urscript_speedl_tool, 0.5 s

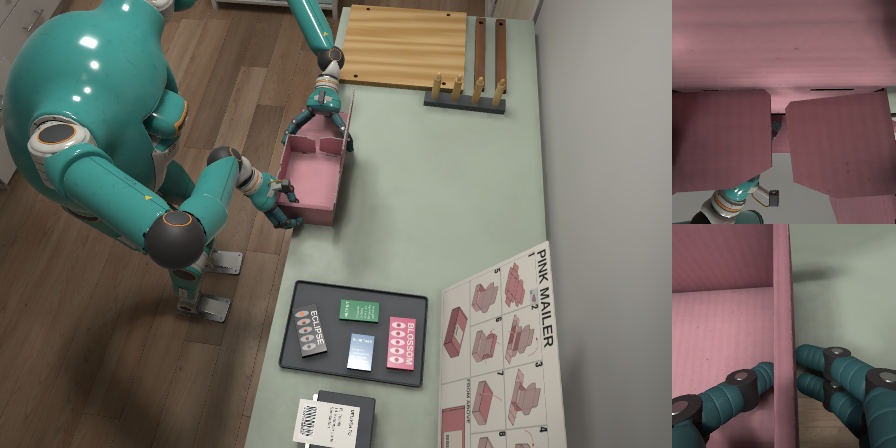R -129 1065 659, 56 82 -4, -13 4 -99, 12, tips 0 -13 142, 12 16 146, -12 16 145. L -80 1049 856, -16 38 -91, 98 -6 -19, 126, tips 0 85 140, 12 -84 140, -12 -84 140. Base. Camera 1095, -3 86 51, 100 3 0

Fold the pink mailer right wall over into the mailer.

speedl(in_tool([0.000, 0.000, -0.001, 0.00, 0.00, 0.00]), a=5) # right
rq_move(240) # right
set_thumb([0.000, 0.003, -0.001]) # right
set_index([0.000, 0.000, 0.000]) # right
set_middle([0.000, 0.000, 0.000]) # right
speedl(in_tool([0.000, 0.000, 0.000, 0.01, 0.00, 0.00]), a=5) # left
rq_move(0) # left
set_thumb([0.000, 0.024, -0.020]) # left
set_index([0.000, -0.027, -0.017]) # left
set_middle([0.000, -0.025, -0.015]) # left
set_base([0.000, 0.000, 0.000])
